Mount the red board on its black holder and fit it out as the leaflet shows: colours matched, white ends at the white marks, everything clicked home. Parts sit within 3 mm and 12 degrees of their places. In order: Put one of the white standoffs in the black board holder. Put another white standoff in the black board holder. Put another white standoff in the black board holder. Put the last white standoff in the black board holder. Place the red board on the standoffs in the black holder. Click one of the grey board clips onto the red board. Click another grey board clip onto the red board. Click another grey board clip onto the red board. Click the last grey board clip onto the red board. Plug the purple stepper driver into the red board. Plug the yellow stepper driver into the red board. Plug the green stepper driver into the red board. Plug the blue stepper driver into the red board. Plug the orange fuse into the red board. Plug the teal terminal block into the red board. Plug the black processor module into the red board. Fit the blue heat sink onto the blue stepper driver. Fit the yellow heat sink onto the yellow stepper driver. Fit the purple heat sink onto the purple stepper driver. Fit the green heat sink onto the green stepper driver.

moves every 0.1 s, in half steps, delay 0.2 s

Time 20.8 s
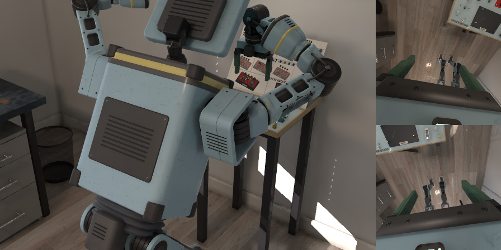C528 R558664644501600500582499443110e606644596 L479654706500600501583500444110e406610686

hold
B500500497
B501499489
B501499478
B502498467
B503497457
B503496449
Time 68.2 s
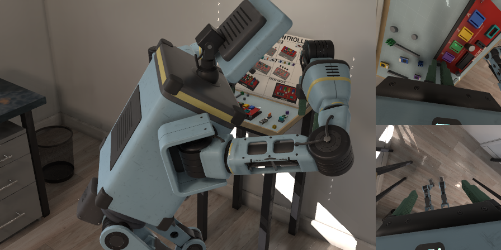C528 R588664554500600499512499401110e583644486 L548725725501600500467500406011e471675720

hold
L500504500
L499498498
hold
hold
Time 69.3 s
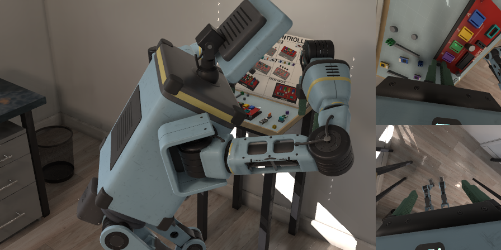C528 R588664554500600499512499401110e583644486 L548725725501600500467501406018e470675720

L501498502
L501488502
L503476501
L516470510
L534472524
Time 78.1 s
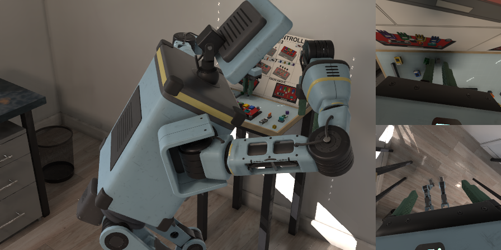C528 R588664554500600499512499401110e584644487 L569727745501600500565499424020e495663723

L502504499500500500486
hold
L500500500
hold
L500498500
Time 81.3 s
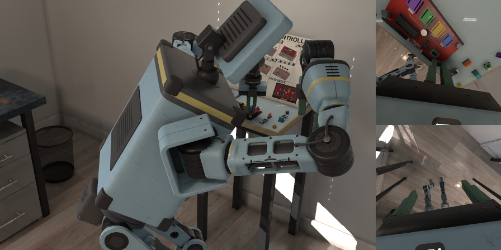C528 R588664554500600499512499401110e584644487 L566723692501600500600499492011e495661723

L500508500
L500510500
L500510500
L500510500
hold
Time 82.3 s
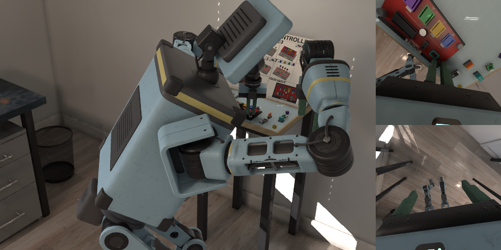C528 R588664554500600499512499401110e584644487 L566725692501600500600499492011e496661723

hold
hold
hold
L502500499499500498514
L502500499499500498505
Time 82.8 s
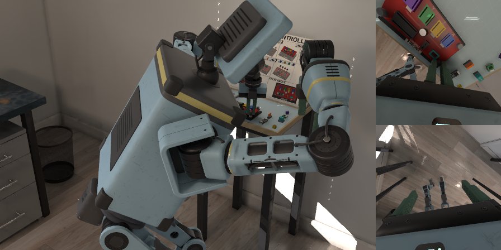C528 R588664554500600499512499401110e584644487 L566725692501600500600499492011e496661723

hold
hold
L498498501
L498486501
L499474503
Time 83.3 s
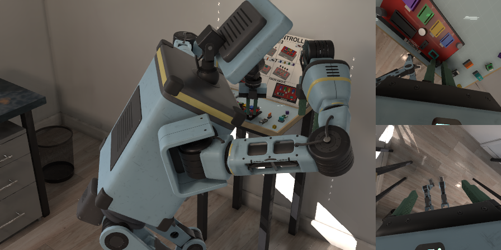C528 R588664554500600499512499401110e584644487 L566725692502600500600498492016e495662723

L492468515500492500500
L481468531501482502500
L467480556501468502500
L456492576500454500500e434550496
L449500584500444500500e429548491
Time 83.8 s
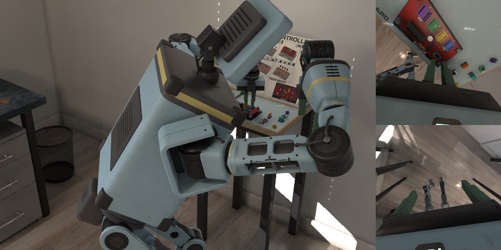C528 R588664554500600499512499401110e584644487 L563718696502600500600498501016e492663723

L450502586501440502518
L450502586501438502500
L452502585500438500500
L451502583500440500500
L449502584503442501500
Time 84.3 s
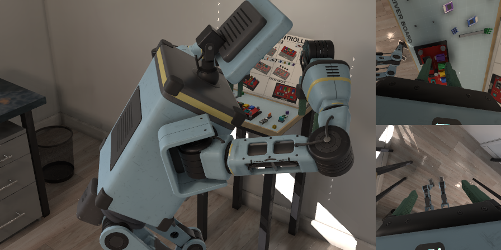C528 R588664554500600499512499401110e584644487 L550718719501600500585499552034e475676721

L451506583503448501500
L455514577501454502500e478510491
L469526552501470502500
L487532524503486501500
L497524508
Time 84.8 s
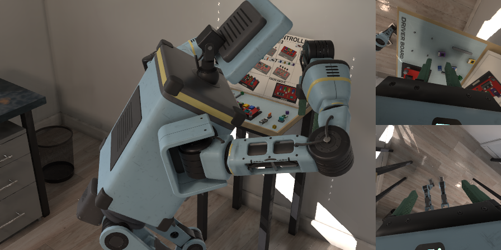C528 R588664554500600499512499401110e584644487 L537720740501600500551500586034e466682717

L500508500500500500500
hold
hold
hold
L500510500500498500500
L500518500
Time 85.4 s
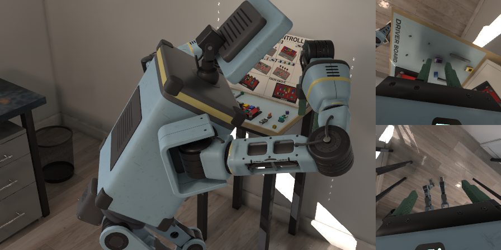C528 R588664554500600499512499401110e584644487 L536724742501600500548499588034e464683717

L500520500
L499516498
L499510498
L500504500
L500502500
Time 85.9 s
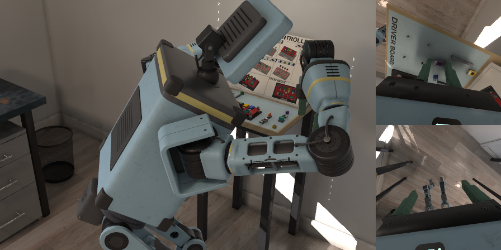C528 R588664554500600499512499401110e584644487 L536728742501600500547499588034e464684716

hold
L500500500500500500477
hold
hold
hold
L500496500
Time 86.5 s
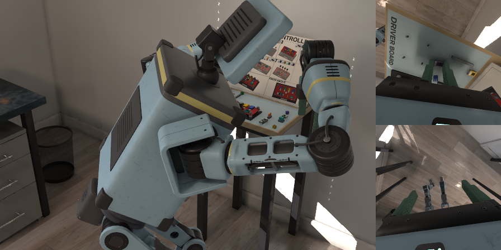C528 R588664554500600499512499401110e584644487 L536728742501600500547499588020e464684716

L500480500
L505464496
L518456474500504500500
L535458448500510500500
L546474429500516500500
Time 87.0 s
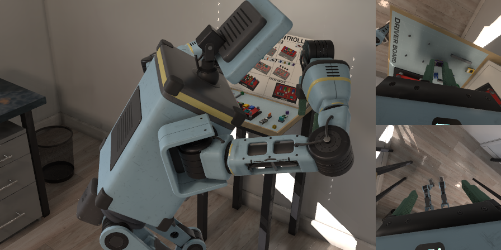C528 R588664554500600499512499401110e584644487 L536724741501600500547499588020e464683716

L552490422500518500500
L546502429498516501500
L539506442498512501500
L524510462
L513512481499502498500
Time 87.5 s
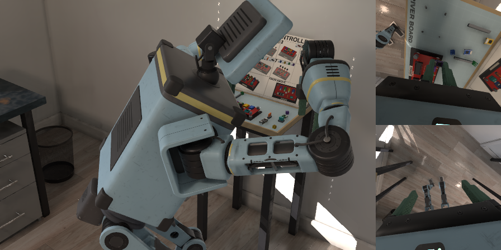C528 R588664554500600499512499401110e584644487 L548719724501600501558499581020e472679720

L506510493
hold
hold
hold
hold
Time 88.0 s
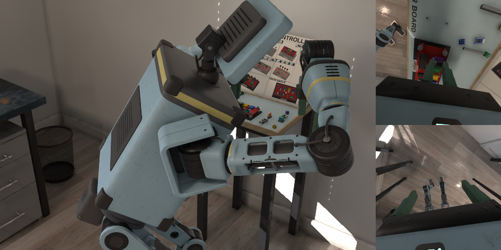C528 R588664554500600499512499401110e584644487 L552721719501600500560499580020e475677721

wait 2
L500504500
hold
L500506500
hold
L500506500e503490501
L502506499e503492501
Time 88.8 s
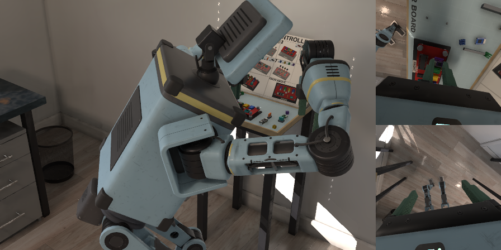C528 R588664554500600499512499401110e584644487 L552722718501600500560499580020e475677721

L500508500
L500508500
L500510500
L500510500
hold
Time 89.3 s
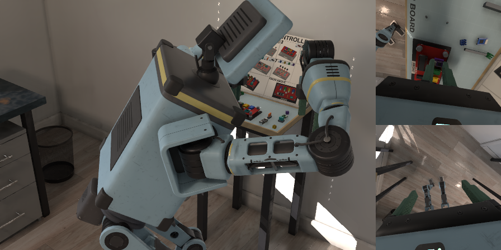C528 R588664554500600499512499401110e584644487 L552723718501600500560499580020e475676721

hold
L500504500
L500500500
L500498500
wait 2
L500500500
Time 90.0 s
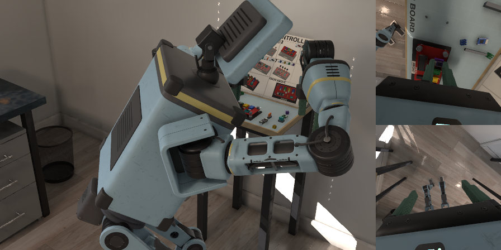C528 R588664554500600499512499401110e584644487 L552723718501600500560499580020e475676721

L500502500498502501514
L500502500498502501507
L500500500500500500500
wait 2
L500490500
L499482503500502500500
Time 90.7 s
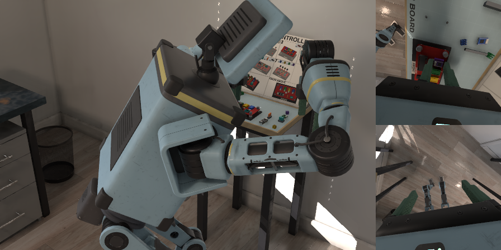C528 R588664554500600499512499401110e584644487 L552723718501600500561500579027e475676721

L500474518500514500500
L498474538500530500500
L497486555500548500500
L497500563500560500500
L498506565500566500500
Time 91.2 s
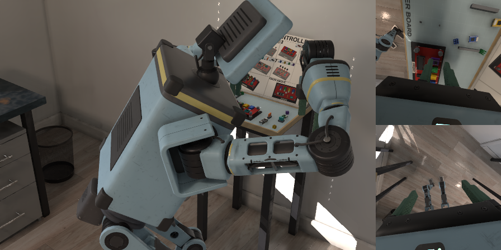C528 R588664554500600499512499401110e584644487 L552718722501600500569500572027e475676721

L497506563502568499496
L498506561502568499500
L497508559503566501500
L498508561501566502500
L498506561500566500500
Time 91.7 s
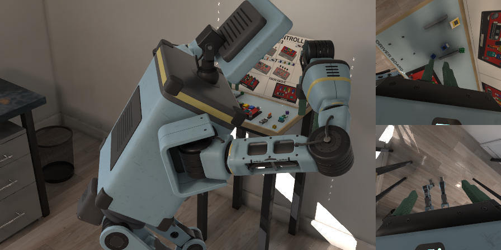C528 R588664554500600499512499401110e584644487 L551719739501600500598499521023e476675721

L496508566502568499500
L496510566502564499500
L496514557500552500500
L498516543500538500500
L498512523502520499500
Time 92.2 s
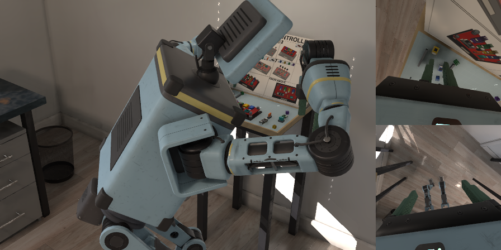C528 R588664554500600499512499401110e584644487 L550722756501600500592499461023e481672722

L501504506
hold
L500500500
hold
hold
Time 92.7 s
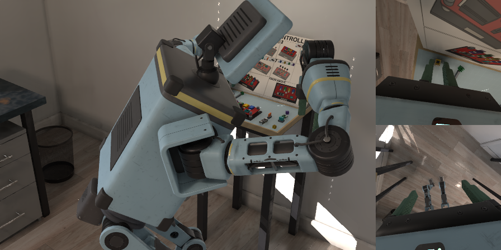C528 R588664554500600499512499401110e584644487 L550724762501600500584499445023e483670723

hold
L500510500498498501500
L500518500
L500520500500498500500
L499518498
hold
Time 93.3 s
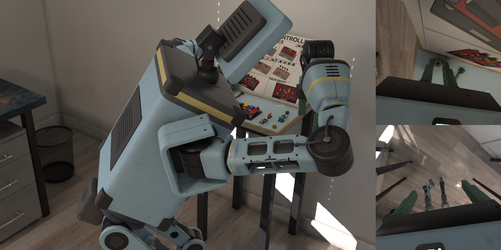C528 R588664554500600499512499401110e584644487 L550727762501600500584499446023e483670723

L500504500
L500502500500500500485
hold
hold
hold
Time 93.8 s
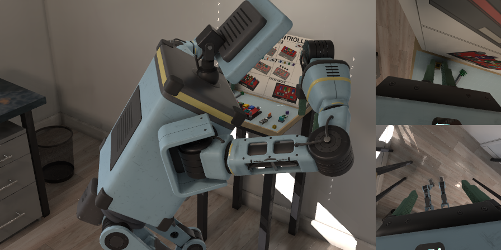C528 R588664554500600499512499401110e584644487 L550729762501600500584499446015e483670723

hold
L500494500
L501486497
L506474480
L514468456500502500500
L520474426500504500500e487502500
L525484404500506500500
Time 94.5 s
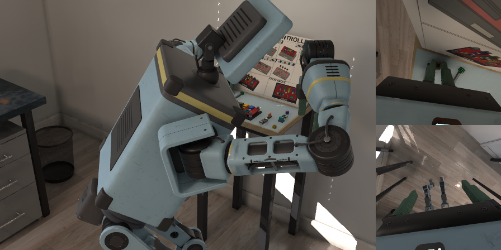C528 R588664554500600499512499401110e584644487 L550726760501600500584499446014e483671723

L527492394498506501500
L531490392498506501500
L530492391498506501500
L529492393499506498500
L527494403
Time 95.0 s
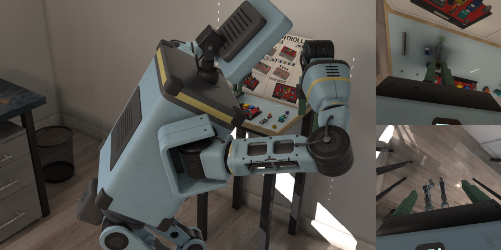C528 R588664554500600499512499401110e584644487 L557721736501600501582500442014e481671722

L522496416497504499500
L515504444
L510510469
L505508487500500500500
hold
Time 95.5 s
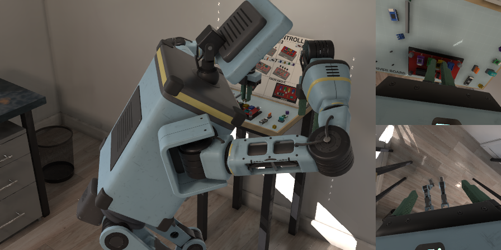C528 R588664554500600499512499401110e584644487 L563720713501600500579499439014e486668723

hold
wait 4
L500504500
L497506499498502501500
L497506499
L500504500
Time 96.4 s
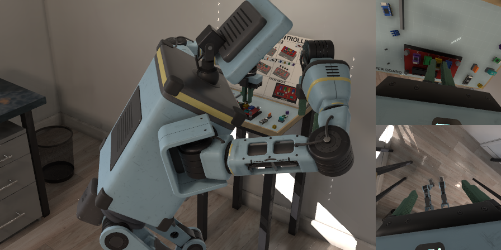C528 R588664554500600499512499401110e584644487 L564721711501600500579499439014e487667723

L500504500
L500506500
L500508500
L500508500
L500508500
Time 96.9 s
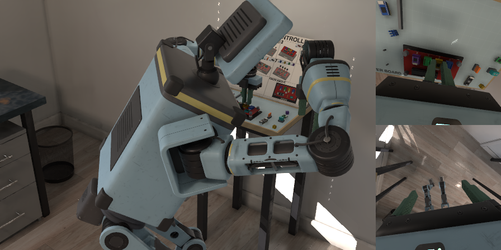C528 R588664554500600499512499401110e584644487 L563722711501600500579499439014e487667723

L500510500
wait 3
L500504500
L500500500
L500498500
hold
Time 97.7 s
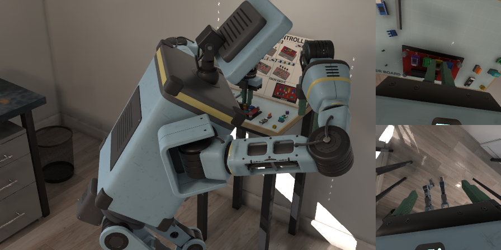C528 R588664554500600499512499401110e584644487 L563723711501600500579499439014e487667723

hold
hold
L500500500
L500502500500500500515
L500502500500500500507
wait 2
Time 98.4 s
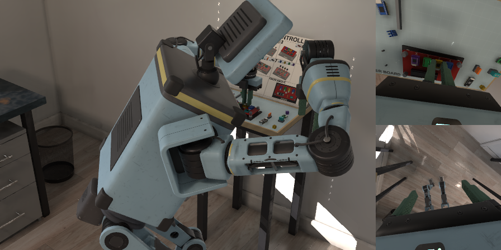C528 R588664554500600499512499401110e584644487 L563723711501600500579499439019e487667723

L500498500
L500490500
L502480499
L515470490500502500500
L533466482500504500500
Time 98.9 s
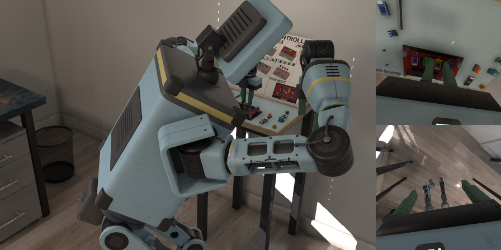C528 R588664554500600499512499401110e584644487 L564722711501600500579499439021e487667723

L561482469500508500500
L582502459500512500513e592448494
L590514453500516500500
L594518451500518500500
L592516452502516499500
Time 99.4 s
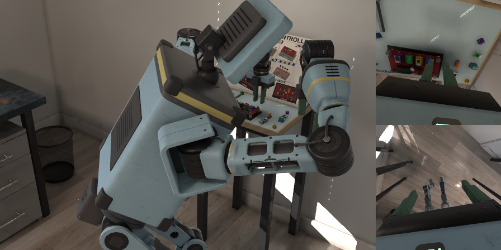C528 R588663554500600499512499401110e584644487 L578718703501600500574499433031e500658723

L587516454499514498500
L568518466499510498500
L543520479499506498500
L520514491
hold
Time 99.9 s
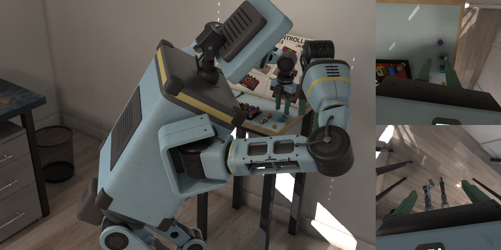C528 R588664554500600499512499401110e584644487 L600723692501600500565500424034e527650714

hold
hold
hold
L498510501503500501500
L498518501
L500520500
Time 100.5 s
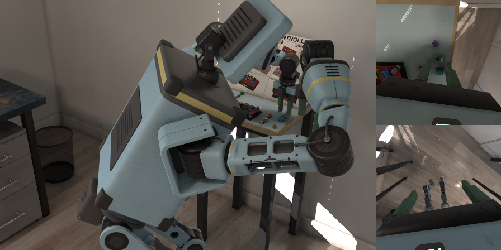C528 R588664554500600499512499401110e584644487 L601724691501600500565499424034e529650713

L501516502
L500510500
L500504500500500500477
hold
hold
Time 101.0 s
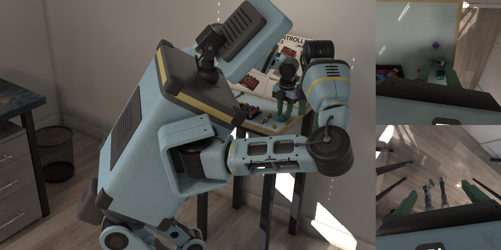C528 R588664554500600499512499401110e584644487 L601728691501600501565500424034e530651713

hold
L500496500
L500480500
L496460502499504498500e487496506
L475448512500524500500
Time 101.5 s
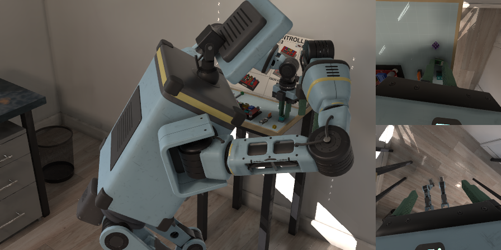C528 R588664554500600499512499401110e584644487 L601728691501600501565500424020e530651713

L448450527500544500500
L435468535500558500500
L429488538499562503500
L429498538499564503500
L431500537500564500500
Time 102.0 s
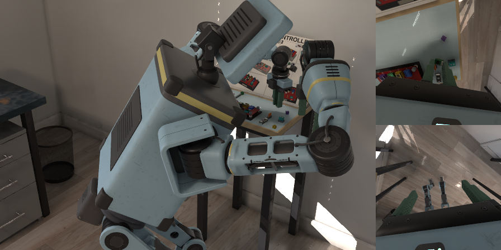C528 R588664554500600499512499401110e584644487 L592717696502600501540500408020e518651718

L430500535500564500500
L432500534501564502500
L430500535501564502500
L428500539501564502500
L429504538500556500500
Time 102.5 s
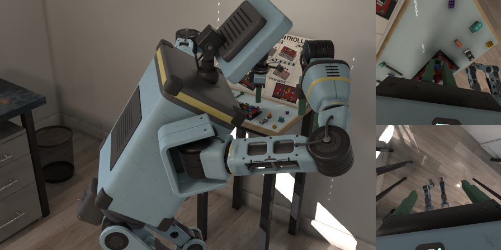C528 R588664554500600499512499401110e584644487 L573716706502600500482500402020e497660723

L438512532500546500500
L463520520501528502500
L486522509501512502500
L498516501
hold
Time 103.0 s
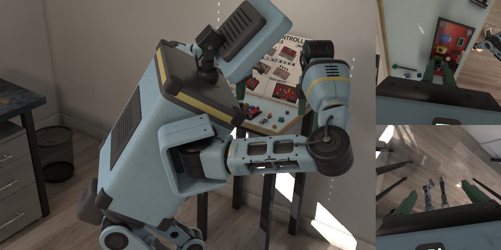C528 R588663554500600499512499401110e584644487 L556719715501600500440501420020e480673722

hold
hold
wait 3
L500502500499500498500
hold
L501502502501500497500e496496500
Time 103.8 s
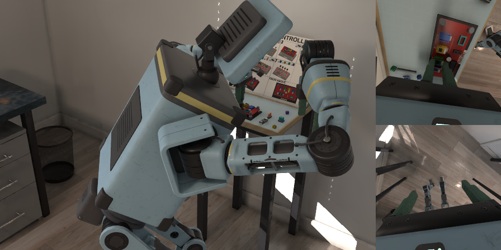C528 R588664554500600499512499401110e584644487 L556721715501600500439501421020e479673722

L501504502
L500506500
L500506500
L500508500
L500510500
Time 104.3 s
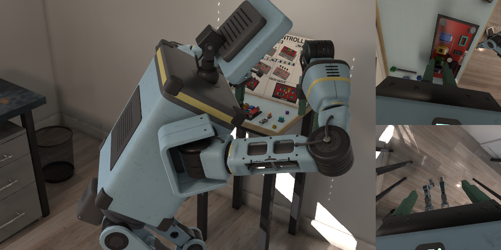C528 R588664554500600499512499401110e584644487 L556722715503600500439502421020e478673722

L500510500
L500508500
L500508500
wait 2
L500502500
L500498500
hold
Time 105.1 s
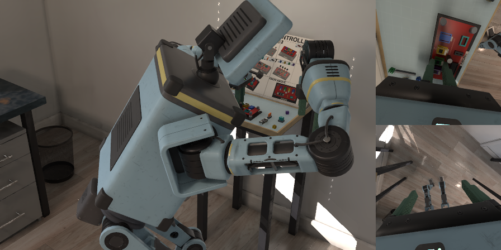C528 R588664554500600499512499401110e584644487 L556723715503600501439502421020e478673722

hold
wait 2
L500500500500502500515
L500500500500502500505
L500498500
L500486500
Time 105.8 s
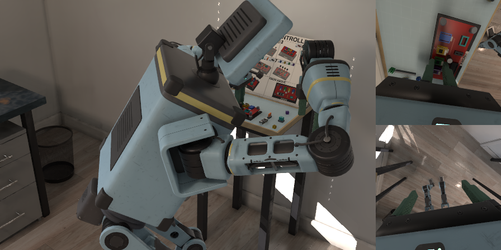C528 R588664554500600499512499401110e584644487 L556723715502600501439502421028e478673722

L501472502500496500500
L500476509500476500500
L498486519500456500500
L496496524500442500500
L495500527500436500500
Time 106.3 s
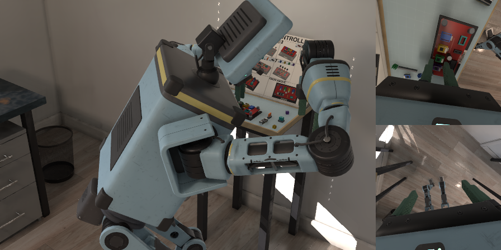C528 R588664554500600499512499401110e584644487 L556719716502600501444502417025e479673722

L496502524500436500500
L498502523500434500510
L497502521500434500500
L494504520498434501500
L496504520498434501500e496498500
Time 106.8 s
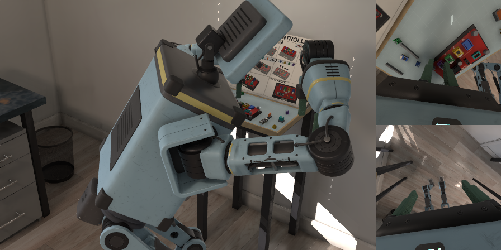C528 R588664554500600499512499401110e584644487 L555719722502600501499501400030e478674722

L496502520500434500500e498492501
L496502520500434500500e500496500
L496502520500434500500
L498502519500434500500
L498504519500434500500
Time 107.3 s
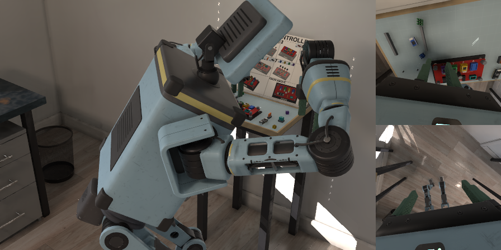C528 R588664554500600499512499401110e584644487 L554720728501600501558500418035e477673722

L498502519500434500500
L496502520500434500500
L496504520500434500500
L496504520500434500500
L498502519500434500500
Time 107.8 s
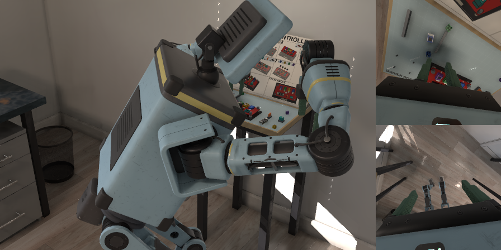C528 R588664554500600499512499401110e584644487 L553720733501600501594499467035e477674722

L496502520500434500500
L496502520500436500500
L497504521500434500500
L497504521500434500500e501490502
L497504521500434500500e503494501
